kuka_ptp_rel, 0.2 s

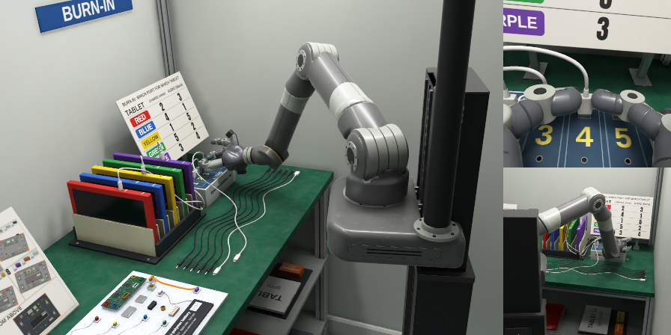R joints 66 64 13 93 -35 -63 115, 638 -527 106, 95 -25 -21, -25 -97 4, 8, tips 0 -17 159, 30 94 176, 0 14 161, -30 94 177. Torso joints 785. Base. Camera 108 1139 854, 19 -89 -41, -98 -19 -6

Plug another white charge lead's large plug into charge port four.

PTP_REL {A1 -1.51, A2 -2.03, A3 -1.31, A4 0.83, A5 -0.67, A6 4.06, A7 0.28}
GRIP(0.0)
SET_thumb({thumb_x 0.0, thumb_y 2.2, thumb_z -2.1})
SET_middle({middle_x 0.0, middle_y -4.8, middle_z -4.7})
